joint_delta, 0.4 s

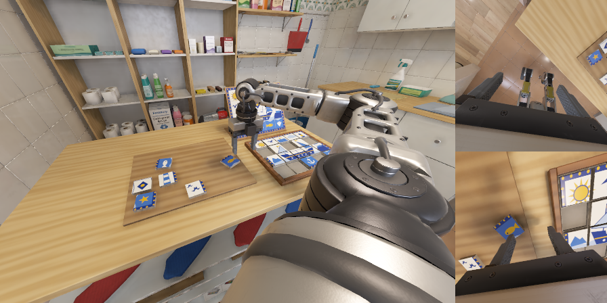R joints 88 93 -84 105 -89 94 43, 339 -478 65, -1 -1 -100, -50 -86 1, 66. L joints 128 39 -98 104 -58 99 -115, 377 145 246, 0 0 -100, 0 -100 0, 110. Torso joints 380. Base. Head -52 36. Camera 94 -69 389, 50 -64 -58, -78 -62 0

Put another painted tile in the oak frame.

R545323452517508490699500
